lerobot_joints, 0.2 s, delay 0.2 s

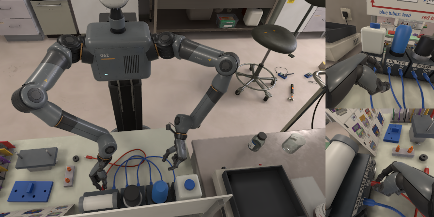R joints 85 42 -124 109 47 -62 -138, 549 -129 910, 57 29 -77, -13 -89 -44, 0, tips 24 41 124, 25 66 127, 6 40 65, -13 38 59. L joints 79 73 -137 112 -45 -40 -156, 497 189 952, 27 -61 -74, -91 -41 0, 19, tips 26 -20 124, 26 -72 125, 6 -40 65, -13 -38 59. Torso joints 793. Base. Camera 918 37 1937, -61 14 -78, 15 99 6
{"right_j1.pos": 85.1, "right_j2.pos": 41.8, "right_j3.pos": -124.3, "right_j4.pos": 109.0, "right_j5.pos": 46.5, "right_j6.pos": -62.4, "right_j7.pos": -137.8, "right_grip.pos": 0, "right_thumb_x.pos": 23.9, "right_thumb_y.pos": 40.7, "right_thumb_z.pos": 124.0, "right_index_x.pos": 25.1, "right_index_y.pos": 65.6, "right_index_z.pos": 126.9, "right_middle_x.pos": 5.6, "right_middle_y.pos": 40.2, "right_middle_z.pos": 64.6, "right_ring_x.pos": -13.0, "right_ring_y.pos": 37.6, "right_ring_z.pos": 58.8, "left_j1.pos": 79.0, "left_j2.pos": 73.5, "left_j3.pos": -136.9, "left_j4.pos": 112.0, "left_j5.pos": -44.8, "left_j6.pos": -39.6, "left_j7.pos": -156.4, "left_grip.pos": 20, "left_thumb_x.pos": 25.5, "left_thumb_y.pos": -20.2, "left_thumb_z.pos": 124.0, "left_index_x.pos": 25.8, "left_index_y.pos": -71.8, "left_index_z.pos": 124.9, "left_middle_x.pos": 5.6, "left_middle_y.pos": -40.0, "left_middle_z.pos": 64.9, "left_ring_x.pos": -13.0, "left_ring_y.pos": -37.6, "left_ring_z.pos": 59.0, "t1.pos": 792.8, "forward.pos": 0.0, "left.pos": 0.0, "turn_left.pos": 0.0}

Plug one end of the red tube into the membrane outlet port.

{"right_j1.pos": 85.2, "right_j2.pos": 41.2, "right_j3.pos": -123.9, "right_j4.pos": 107.4, "right_j5.pos": 47.2, "right_j6.pos": -61.9, "right_j7.pos": -138.7, "right_grip.pos": 0, "right_thumb_x.pos": 26.7, "right_thumb_y.pos": 54.7, "right_thumb_z.pos": 119.8, "right_index_x.pos": 24.1, "right_index_y.pos": 52.3, "right_index_z.pos": 123.4, "right_middle_x.pos": 5.6, "right_middle_y.pos": 40.3, "right_middle_z.pos": 64.5, "right_ring_x.pos": -12.7, "right_ring_y.pos": 37.7, "right_ring_z.pos": 58.9, "left_j1.pos": 78.8, "left_j2.pos": 73.4, "left_j3.pos": -136.8, "left_j4.pos": 111.7, "left_j5.pos": -45.0, "left_j6.pos": -39.3, "left_j7.pos": -156.1, "left_grip.pos": 20, "left_thumb_x.pos": 25.5, "left_thumb_y.pos": -20.3, "left_thumb_z.pos": 124.0, "left_index_x.pos": 25.5, "left_index_y.pos": -72.4, "left_index_z.pos": 124.7, "left_middle_x.pos": 5.6, "left_middle_y.pos": -40.0, "left_middle_z.pos": 64.8, "left_ring_x.pos": -12.7, "left_ring_y.pos": -37.6, "left_ring_z.pos": 59.8, "t1.pos": 792.8, "forward.pos": 0.1, "left.pos": 0.0, "turn_left.pos": 0.0}
